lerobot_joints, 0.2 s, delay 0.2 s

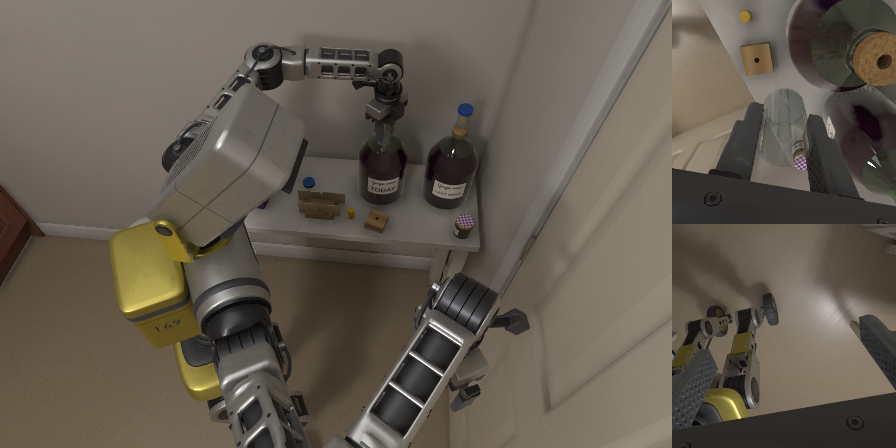R joints 2 121 23 112 -52 99 -149, 313 -344 512, 0 0 -100, 0 -100 0, 110. L joints 103 44 -105 70 -79 87 -41, 545 309 333, 0 0 -100, 91 40 0, 32. Torso joints 471. Camera 94 -516 1221, 20 55 -81, 93 -37 -2
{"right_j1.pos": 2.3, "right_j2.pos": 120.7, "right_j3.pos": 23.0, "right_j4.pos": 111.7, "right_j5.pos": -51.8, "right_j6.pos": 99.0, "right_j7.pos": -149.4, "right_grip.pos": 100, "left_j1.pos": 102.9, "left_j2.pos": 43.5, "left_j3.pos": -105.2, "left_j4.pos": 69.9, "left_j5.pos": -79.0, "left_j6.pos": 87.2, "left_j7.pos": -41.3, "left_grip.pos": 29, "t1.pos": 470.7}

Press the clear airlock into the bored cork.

{"right_j1.pos": 2.3, "right_j2.pos": 120.7, "right_j3.pos": 23.0, "right_j4.pos": 111.7, "right_j5.pos": -51.8, "right_j6.pos": 99.0, "right_j7.pos": -149.4, "right_grip.pos": 100, "left_j1.pos": 105.1, "left_j2.pos": 37.8, "left_j3.pos": -104.0, "left_j4.pos": 47.1, "left_j5.pos": -77.8, "left_j6.pos": 94.5, "left_j7.pos": -45.7, "left_grip.pos": 22, "t1.pos": 470.7}
